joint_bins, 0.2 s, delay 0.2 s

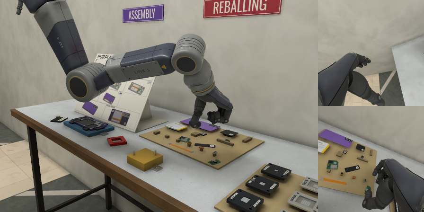R joints 71 30 23 75 25 -90 -51, 236 -641 104, 10 16 -98, 83 -56 0, 26, tips 16 19 106, 16 75 108, 6 44 74, -10 40 66, -22 39 60. L joints 61 91 -54 101 75 -96 35, 493 277 446, 0 0 -100, -100 0 0, 96, tips 15 12 123, 21 -106 124, 4 -106 125, -13 -107 122, -28 -104 102. Torso joints 670. Base. Camera -424 -785 335, 89 38 -25, 40 -92 1

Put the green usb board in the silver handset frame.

129 129 128 127 128 128 127 69 128 128 128 128 128 128 128 128 128 128 128 128 128 128 128 128 128 128 128 128 128 128 255 128 128 128 128 128 128 128 128 128 128 128 128 128 128 128 128 128 128 128
